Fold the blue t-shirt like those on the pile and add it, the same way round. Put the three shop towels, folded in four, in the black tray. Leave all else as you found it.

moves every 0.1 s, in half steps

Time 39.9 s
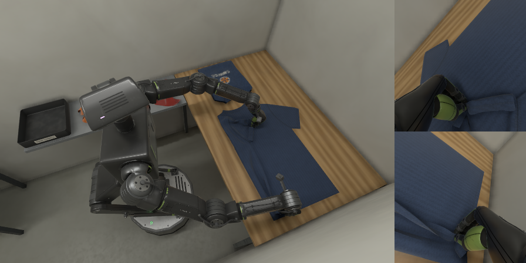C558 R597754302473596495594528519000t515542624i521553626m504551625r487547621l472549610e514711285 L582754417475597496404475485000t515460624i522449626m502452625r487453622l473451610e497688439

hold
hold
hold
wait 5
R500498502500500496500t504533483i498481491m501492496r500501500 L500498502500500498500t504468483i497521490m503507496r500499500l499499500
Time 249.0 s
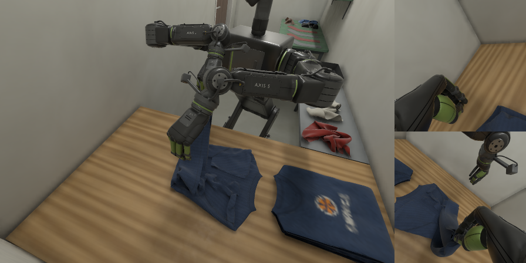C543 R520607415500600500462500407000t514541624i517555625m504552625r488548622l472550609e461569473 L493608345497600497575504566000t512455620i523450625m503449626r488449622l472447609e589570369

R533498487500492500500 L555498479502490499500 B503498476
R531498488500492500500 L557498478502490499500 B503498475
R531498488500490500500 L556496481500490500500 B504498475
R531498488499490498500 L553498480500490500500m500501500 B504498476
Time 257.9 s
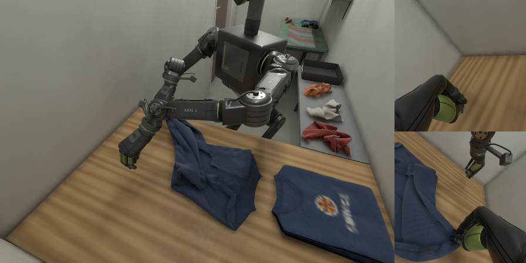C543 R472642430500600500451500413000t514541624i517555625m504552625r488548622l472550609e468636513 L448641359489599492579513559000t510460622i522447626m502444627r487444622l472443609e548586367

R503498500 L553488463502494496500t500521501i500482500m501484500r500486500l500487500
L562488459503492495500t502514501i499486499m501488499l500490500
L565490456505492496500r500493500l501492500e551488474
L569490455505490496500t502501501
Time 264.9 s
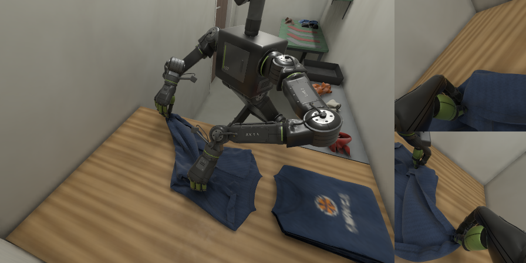C543 R472642429500600500451500413000t514541624i517555625m504552625r488548622l472550609e468636513 L505664352500600500565500576000t514463626i522450626m504449626r487453621l473451609e593592354

Lt505463483i497519491m501508495
Lt506459479i497521489m501510494
Lt506462480
hold
hold
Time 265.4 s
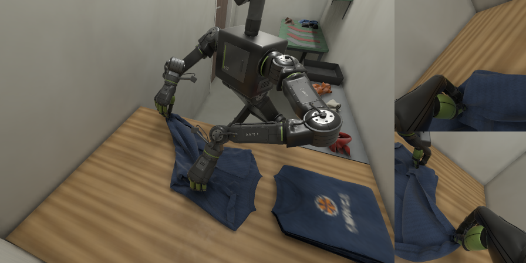C543 R472642429500600500451500413000t514541624i517555625m504552625r488548622l472550609e468636513 L505664352500600500565500576000t513459625i522450626m504448626r487453621l473451609e593592354

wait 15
L500492503
L497484502
L494474502
L493468503e499484498
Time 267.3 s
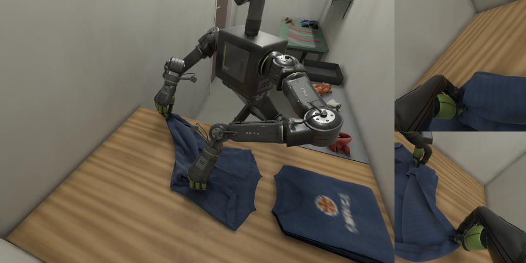C543 R472643429500600500451500413000t514541624i517555625m504552625r488548622l472550609e468636513 L504662351500600500565500576000t513459625i521450626m504448626r487453621l473451609e593591354

L491466505e494484499
L489464506500502500500e496482498
L488464504
L487464503500502500500
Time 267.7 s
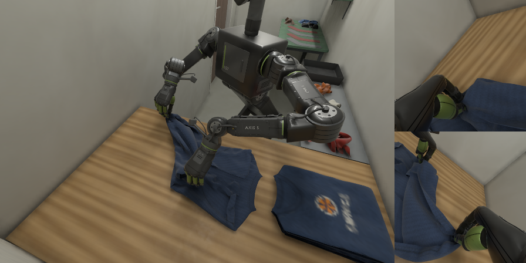C543 R472643429500600500451500413000t514541624i517555625m504552625r488548622l472550609e468636513 L502655352500600500566500575000t513459625i521450626m504448626r487453621l473451609e592588354

L483462504
L481466505500502500500
L479468506
L479466506498502501500
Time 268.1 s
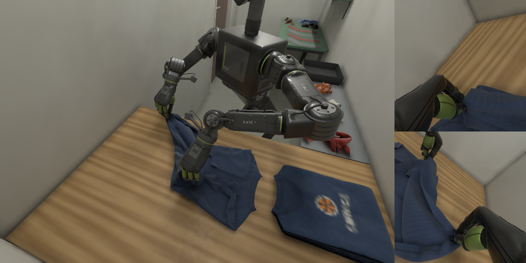C543 R472642429500600500451500413000t514541624i517555625m504552625r488548622l472550609e468636513 L499649352500600500567500574000t513459625i521450626m504448626r487453621l473451609e589586354

L479468506
L481474505500502500500
L483478504
L487484506
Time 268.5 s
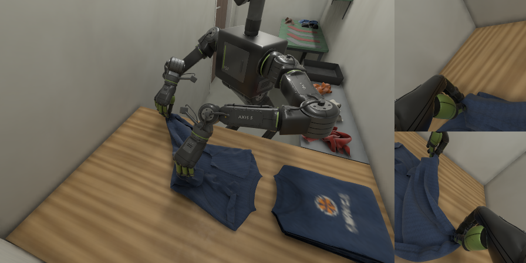C543 R472643429500600500451500413000t514541624i517555625m504552625r488548622l472550609e468636513 L494642353500600500568500573000t513459625i521450626m504448626r487453621l473451609e586584354

L494490505
hold
hold
hold
L500498503
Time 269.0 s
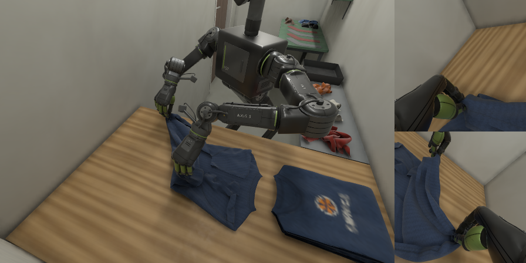C543 R472642429500600500451500413000t514541624i517555625m504552625r488548622l472550609e468636513 L493641353500600500568500573000t513459625i521450626m504448626r487453621l473451609e585583354

hold
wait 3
L494486502498502501500
L484474502
L476462502498504501500
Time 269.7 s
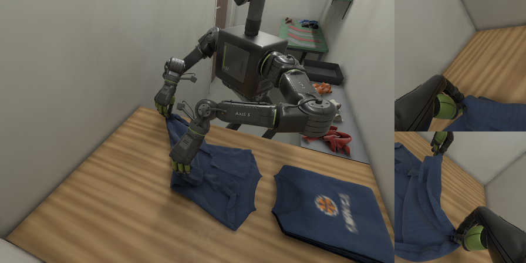C543 R472642429500600500451500413000t514541624i517555625m504552625r488548622l472550609e468636513 L491639353499600499569501573000t513459625i521450626m504448626r487453621l473451609e584583354

R501498504 L470456504497504502500
R499498506 L464452503495506504500e471478505
R499498506499498498500 L460452504497506502500
R499498506 L458456505497506502500
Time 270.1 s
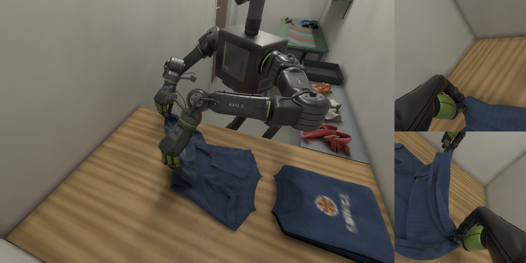C543 R472642430500600500452500412000t514541624i517555625m504552625r488548622l472550609e468636514 L482629353497600497572504569000t513459625i521450626m504448626r487453621l473451609e578579355

L458464508495506504500
R499498506 L458468508497506505500
R501498507 L459474510497504505500
R499498508 L459482512495504504500
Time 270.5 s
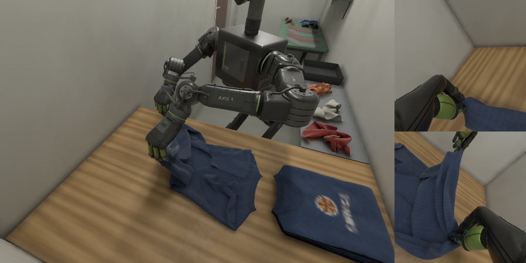C543 R472643431500600499452500412000t514541624i517555625m504552625r488548622l472550609e468636515 L473623355494600495574508567000t513459625i521450626m504448626r487453621l473451609e571577357

R499498508 L457490514495506504500
R497498510 L458496515497506505500
R497500512500502500500 L457500517498504504500
R497502515 L457504517497504502500e461500516
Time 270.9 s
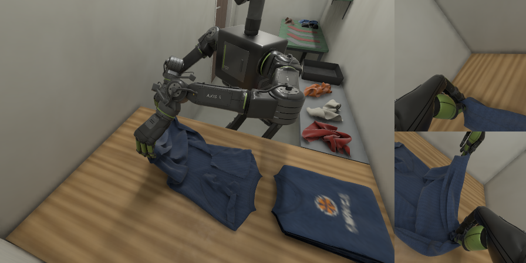C543 R471643433500600499451500413000t514541624i517555625m504552625r488548622l472550609e468636516 L463623358492599493577511563000t513459625i521450626m504448626r487453621l473451609e563577360

R497504515500502500500 L455508518495504504500e460502517
R497506518500502500500 L455510518497504505500e460508517
R493508521 L455516518498504504500e461508518
R493508523500502500500 L454520519498504504500e458512521
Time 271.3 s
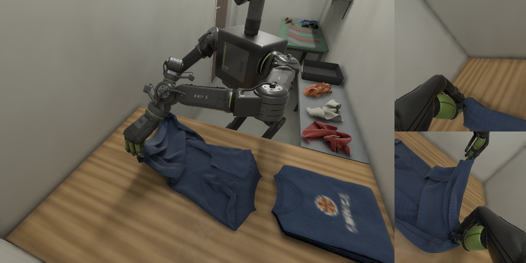C543 R470645436500600499450500413000t514541624i517555625m504552625r488548622l472550609e468637521 L453627361489599492578514561000t513459625i521450626m504448626r487453621l473451609e555578363

R493508523 L452524520497504505500
R495510522500502500500 L455528518495504504500
R495508519 L461528516497504502500
R497506518 L470524514498502504500
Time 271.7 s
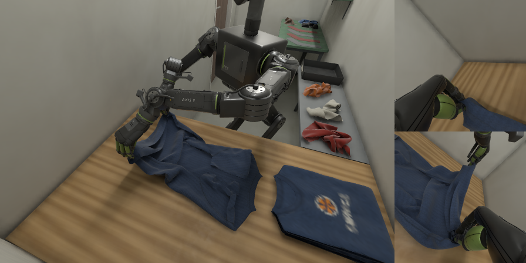C543 R468647441500600499449500414000t514541624i517555625m504552625r488548622l472550609e469638526 L443633364487599490580516558000t513459625i521450626m504448626r487453621l473451609e546582368

R498504514 L478518510498502504500
R499502508 L489510506
hold
hold
hold
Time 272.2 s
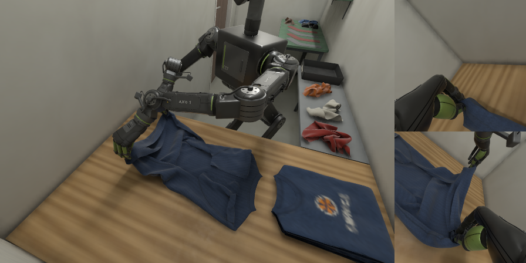C543 R468648442500600499449500414000t514541624i517555625m504552625r488548622l472550609e469638529 L441635366486598489580518558000t513459625i521450626m504448626r487453621l473451609e543584370

hold
hold
L503498500
hold
hold
L503496500
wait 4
R497500502500502500500 L497504502
R491506505498502501500 L491512505
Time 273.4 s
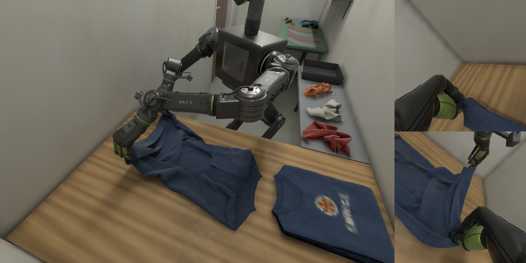C543 R468648442500600499449500414000t514541624i517555625m504552625r488548622l472550609e469638529 L441635365486598489580518558000t513459625i521450626m504448626r487453621l473451609e543584370

R485512507497502502500 L483522508500502500500
R480516511497504502500 L479530509498502501500
R479516512497504502500 L476534512
R478518510497504502500 L476532512500502503500
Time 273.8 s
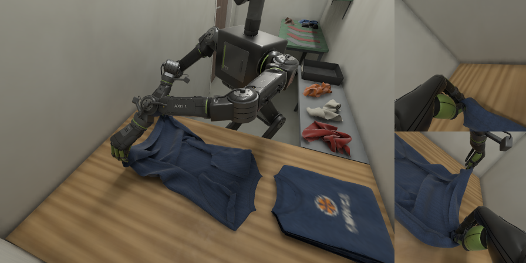C543 R464651444499600498447497415000t514541624i517555625m504552625r488548622l472550609e471639533 L437641367485598489580518557000t513459625i521450626m504448626r487453621l473451609e539588373

R478518510498504504500 L478532510
R480518511498504504500 L476532509
R479516509497504502500 L476532509498502501500e474520528
R478516510497504502500 L478532510497502502500e472514530
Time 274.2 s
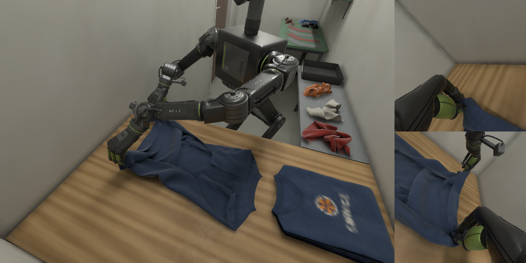C543 R458656446497600496445494417000t514541624i517555625m504552625r488548622l472550609e472640538 L430649369485598489581519556000t513459625i521450626m504448626r487453621l473451609e534593378

R479518509497504502500 L478532510e472518532
R479516509497504502500 L476530512e475526536
R483512508497502502500 L482524507500502503500
R489506506 L488514504
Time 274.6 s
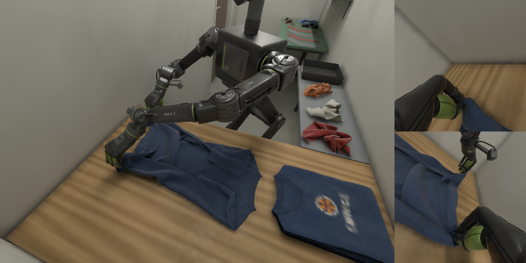C543 R453659448495600493443492418000t514541624i517555625m504552625r488548622l472550609e474640542 L425656371483598489581520555000t513459625i521450626m504448626r487453621l473451609e529597385

R497502502 L496504501
hold
L504498499
hold
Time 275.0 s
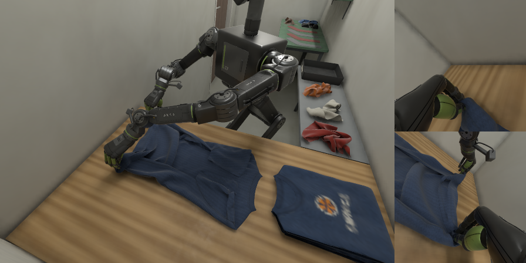C543 R453660448495600493443491418000t514541624i517555625m504552625r488548622l472550609e474640543 L424657371483598489581521554000t513459625i521450626m504448626r487453621l473451609e528598386

hold
hold
hold
R504498499e520524487
Re537542473
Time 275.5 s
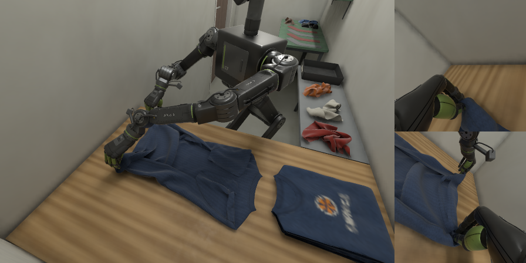C543 R453660448495600493443491418000t514541624i517555625m504552625r488548622l472550609e475642542 L424657371483598489581521554000t513459625i521450626m504448626r487453621l473451609e528598386

Re543548468
Re544544465
Re539538466
hold
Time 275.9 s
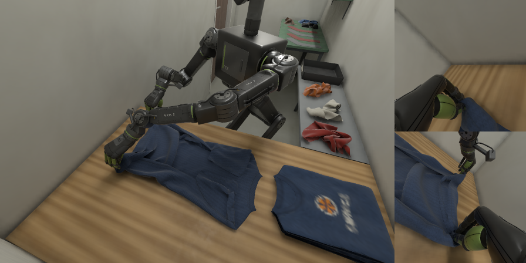C543 R453660448495600493443491418000t514541624i517555625m504552625r488548622l472550609e485651535 L424657371483598489581521554000t513459625i521450626m504448626r487453621l473451609e528598386

hold
R501498502
hold
hold
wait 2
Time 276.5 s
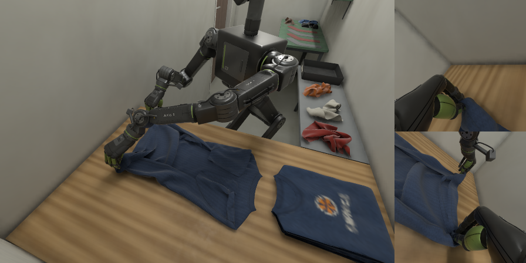C543 R453660448495600493443491418000t514541624i517555625m504552625r488548622l472550609e485652535 L424657371483598489581521554000t513459625i521450626m504448626r487453621l473451609e528598386

B505497500
B516490500
B527483500
B533479500
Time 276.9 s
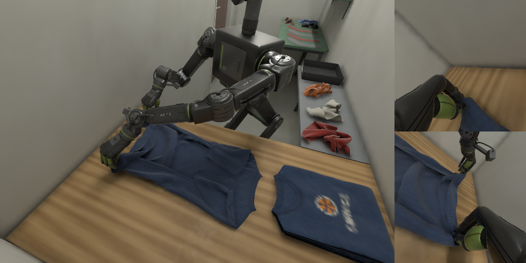C543 R447659448494600493443491418000t514541624i517555625m504552625r488548622l472550609e478652535 L419657371482598489581521555000t513459625i521450626m504448626r487453621l473451609e521598386

B529482500
B516490500
R513492500
hold
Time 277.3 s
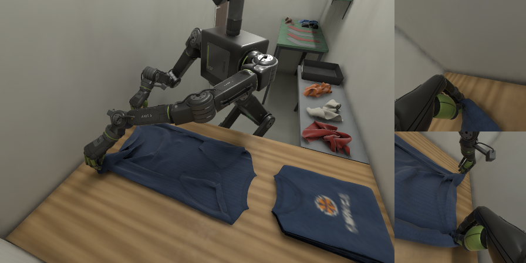C543 R435661447495600493443492419000t514541624i517555625m504552625r488548622l472550609e469652535 L406658371483598489581520555000t513459625i521450626m504448626r487453621l473451609e512598384

hold
hold
hold
hold
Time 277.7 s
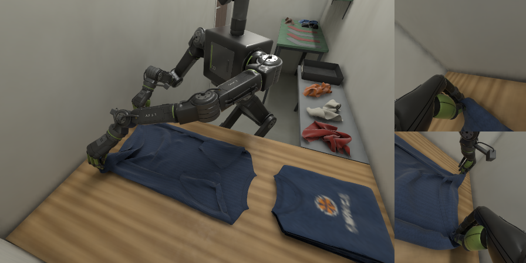C543 R436660447495600493443491418000t514541624i517555625m504552625r488548622l472550609e469652534 L408658371483598489581521554000t513459625i521450626m504448626r487453621l473451609e512598386

hold
hold
hold
hold
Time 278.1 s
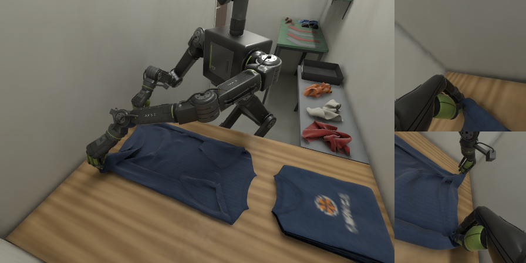C543 R437660447495600493443491418000t514541624i517555625m504552625r488548622l472550609e469652534 L408657371483598489581521554000t513459625i521450626m504448626r487453621l473451609e512598385

R498508504502500499500 L496510498502500499500
R497516510503500498500 L489520496503500498500
R497520512503500498500 L486524496502500496500
R497518512503500498500 L488522497
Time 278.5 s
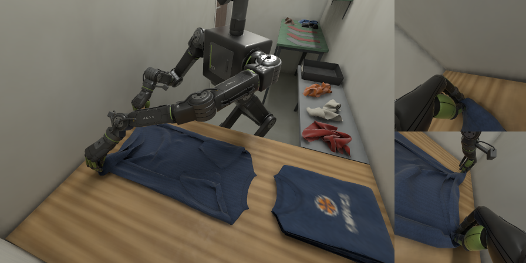C543 R436663449496600495443493418000t514541624i517555625m504552625r488548622l472550609e470652536 L406661370485598490582518555000t513459625i521450626m504448626r487453621l473451609e509601391

R499510508 L494512499
R501502502 L502502499500500500500
hold
hold
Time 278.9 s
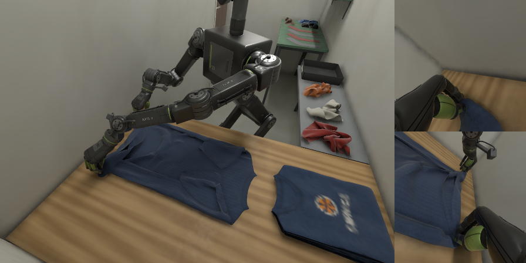C543 R435665450497600496443495418000t514541624i517555625m504552625r488548622l472550609e470652537 L405663370486598490582517555000t513459625i521450626m504448626r487453621l473451609e507602394

hold
Rt506535482 Lt507464481i497521490m500511495
Rt504524489i503488495m501497497r499506500l499505501 Lt505475489i498512495m500504497r500494501l498494501
Rt502500498i503502499m500509500r500512500l499512501 Lt503499497i500492500m500491499r499486502l498484502
Rt501483500i503514500m500511499r499520500l500518500 Lt502516500i500482500m501486500r500477502l500478501
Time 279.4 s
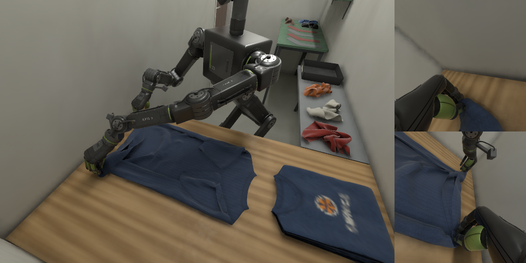C543 R435665450497600496443495418000t515542624i519557625m504555625r487553622l472556610e470652537 L405663370486598490582517555000t512459624i520448626m504445625r487447622l471444610e507602394

Rt500480500i502515500m500516500r501514500l500513500 Lt503519500i501482500m501487500r500484499l501484499
Ri502512500r501509500l501510499 Lt502518501i500486500m500489501r501490499
Rt500494500i501504500m500506501r500505500l501506499 Lt500507500i500495499m500494500r501497499l501497499
Rt500499500 Lt500501500i500499500
